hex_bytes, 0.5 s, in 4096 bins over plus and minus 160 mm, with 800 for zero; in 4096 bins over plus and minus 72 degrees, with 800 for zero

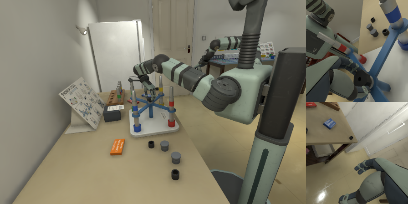R 345 299 1196, 1 100 -1, -48 1 88, 64, tips 12 0 105, 20 77 105, 5 77 106, -9 34 55. L -39 358 895, 0 100 0, -72 0 69, 33, tips 12 -16 104, 20 -62 105, 5 -62 105, -8 -36 47. Base. Camera 521, -2 40 92, 100 5 0

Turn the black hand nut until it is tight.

7F97FE80080080080032880080080080080080080080080080080080080080A7F37FF7FF88A80381D9278378147458167FE74182A80080E80E800800800
